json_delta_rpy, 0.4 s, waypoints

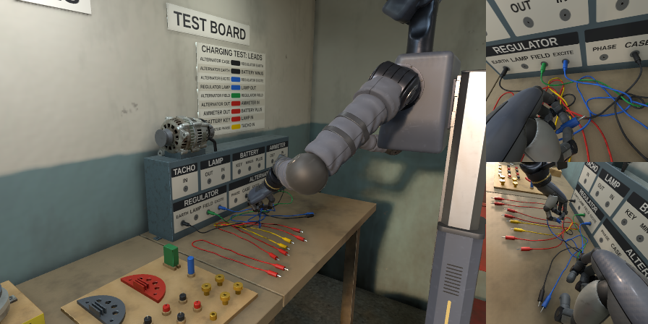R 399 -69 149, -21 18 -96, 63 78 0, 9, tips 18 30 107, 18 64 108, 6 44 74, -10 40 66, -22 39 59. L 480 190 77, 5 -38 -93, -92 -38 10, 0, tips 18 -36 106, 19 -57 108, 7 -46 62, -10 -44 55, -22 -42 50. Base. Camera -129 1115 496, 59 -78 -21, -80 -60 0

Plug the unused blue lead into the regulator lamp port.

{"right": {"position": {"x": -1.1, "y": 86.0, "z": -34.7}, "rotation": {"roll": 0.8, "pitch": 0.9, "yaw": 15.9}, "thumb": {"thumb_x": 0.1, "thumb_y": 0.1, "thumb_z": 0.0}, "index": {"index_x": 0.0, "index_y": -0.3, "index_z": 0.0}, "middle": {"middle_x": -0.1, "middle_y": 0.1, "middle_z": 0.2}, "ring": {"ring_x": -0.1, "ring_y": 0.0, "ring_z": -0.1}, "little": {"little_x": 0.3, "little_y": -0.1, "little_z": 0.0}}, "left": {"position": {"x": 47.3, "y": 73.9, "z": -6.1}, "rotation": {"roll": -2.3, "pitch": 3.4, "yaw": 28.4}, "thumb": {"thumb_x": 1.7, "thumb_y": -12.7, "thumb_z": -7.7}, "index": {"index_x": 2.1, "index_y": 13.0, "index_z": -8.8}, "middle": {"middle_x": 0.0, "middle_y": 0.0, "middle_z": 0.3}, "ring": {"ring_x": -0.1, "ring_y": -0.1, "ring_z": 0.8}, "little": {"little_x": -0.1, "little_y": 0.0, "little_z": 0.8}}, "base": {"forward": 0.2, "left": 0.0, "turn_left": 0.0}}
